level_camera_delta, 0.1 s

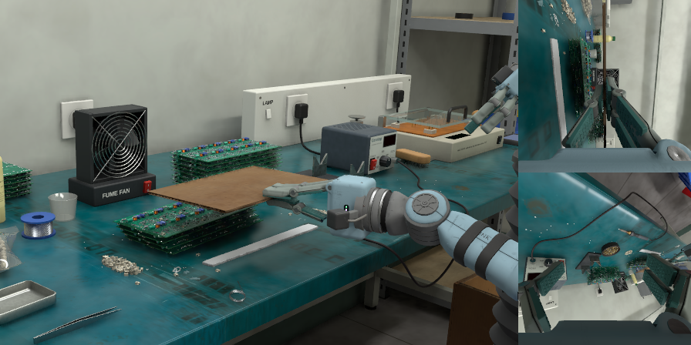R 447 248 1371, -68 73 -10, -14 -26 -96, 120. L 42 297 1002, -88 4 47, -3 -100 3, 3. Camera 401, 1 25 97, 100 -4 0

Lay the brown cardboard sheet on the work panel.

R500500500500500500500 L465507521497498498497
